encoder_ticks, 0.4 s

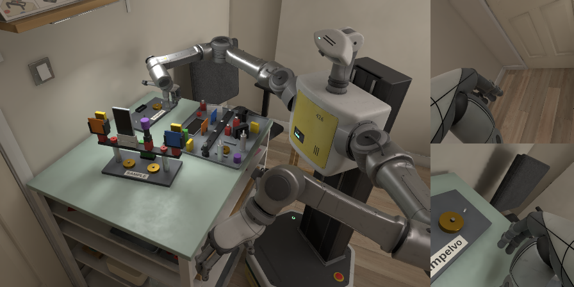R joints 50 89 -51 86 -110 114 -46, 473 -615 87, 0 0 -100, -64 -76 0, 62, tips 12 12 134, 26 90 135, 6 90 136, -11 44 71. L joints 65 86 -48 127 72 -76 60, 604 339 234, 0 0 -100, -100 0 0, 104, tips 9 10 133, 25 -112 135, 6 -113 135, -11 -113 131. Torso joints 628. Base. Camera 783 703 872, -30 -73 -61, -92 38 0
2618,3065,1464,3024,798,3344,1530,62,12,12,134,26,90,135,6,90,136,-11,44,71,2792,3025,1498,3488,2868,1183,2730,104,9,10,133,25,-112,135,6,-113,135,-11,-113,131,628,0,0,2048

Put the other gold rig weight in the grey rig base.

2713,3064,1330,3019,901,3358,1671,62,12,12,134,26,91,135,6,90,136,-11,44,71,2795,3026,1499,3487,2872,1181,2728,104,9,10,133,25,-112,135,6,-113,135,-11,-113,131,625,0,0,2048
